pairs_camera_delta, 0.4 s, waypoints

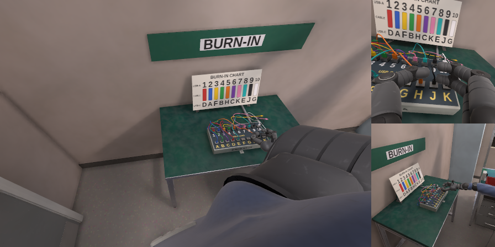R 463 55 1059, -12 -53 84, 98 -17 4, 13, tips 0 -19 158, 15 17 160, -15 17 160. Base. Head -35 50. Camera 954, 0 -64 -77

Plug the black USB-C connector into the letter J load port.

position x=-4 y=+3 z=+4 rotation rx=+0.5 ry=+0.3 rz=+0.4 grip=-1 thumb thumb_x=+0 thumb_y=+0 thumb_z=+0 index index_x=+0 index_y=+0 index_z=+0 middle middle_x=+0 middle_y=+0 middle_z=+0 | base forward=+0 left=+0 turn_left=+0.0 | head pan=+0.1 tilt=-0.1
